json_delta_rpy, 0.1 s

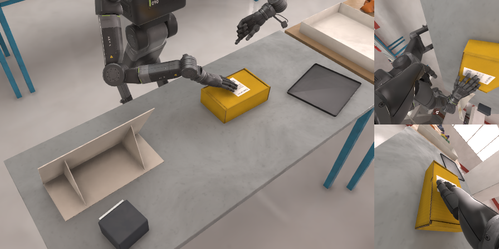R 411 10 58, 4 8 -100, 37 93 9, 31, tips 56 104 74, 27 143 97, 0 155 99, -17 145 96, -40 123 85. L 367 219 229, 26 -93 -26, 76 3 65, 39, tips 15 -9 124, 15 -84 125, 6 -43 74, -10 -40 66, -22 -39 60. Base. Camera 1242 -844 1117, -52 44 -73, 64 77 1

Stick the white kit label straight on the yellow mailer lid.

{"right": {"position": {"x": -10.0, "y": 1.3, "z": 0.7}, "grip": 0.16, "ring": {"ring_x": -0.1, "ring_y": -1.2, "ring_z": 0.6}}}
